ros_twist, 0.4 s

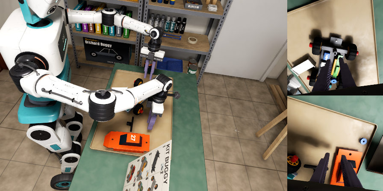R 531 -277 92, -12 -11 -99, -15 -98 13, 33. L 571 36 133, -11 -23 -97, 90 -43 0, 22. Base. Camera 334 -836 901, 17 67 -72, 98 -15 9

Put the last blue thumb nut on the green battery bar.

right_twist: {linear: {x: 0.050, y: -0.216, z: -0.035}, angular: {x: 0.14, y: 0.36, z: 1.70}}
right_gripper: {position: 0.033}
left_twist: {linear: {x: 0.000, y: 0.000, z: 0.000}, angular: {x: 0.00, y: 0.00, z: 0.00}}
left_gripper: {position: 0.022}
cmd_vel: {linear: {x: 0.000, y: 0.000}, angular: {z: 0.000}}
